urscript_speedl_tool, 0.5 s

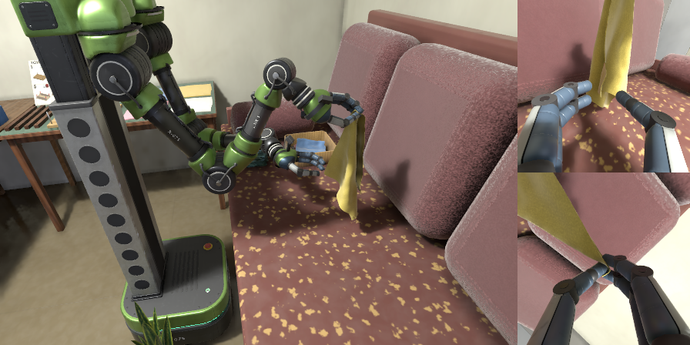R 245 339 792, 92 31 22, 5 -67 74, 0, tips 0 -4 146, 12 5 148, -12 3 147. L 167 560 863, 87 11 -48, -48 0 -88, 34, tips 0 26 145, 12 -25 147, -12 -25 146. Base. Camera 1454, -3 55 84, 100 5 0

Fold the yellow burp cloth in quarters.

speedl(in_tool([0.000, 0.000, 0.000, 0.00, 0.00, 0.00]), a=5) # right
rq_move(255) # right
set_thumb([0.000, 0.000, 0.000]) # right
set_index([0.000, 0.000, 0.000]) # right
set_middle([0.000, 0.000, 0.000]) # right
speedl(in_tool([0.004, -0.002, 0.048, 0.01, 0.00, 0.00]), a=5) # left
rq_move(186) # left
set_thumb([0.000, 0.000, 0.000]) # left
set_index([0.000, 0.000, 0.000]) # left
set_middle([0.000, 0.000, 0.000]) # left
set_base([0.000, 0.000, 0.000])
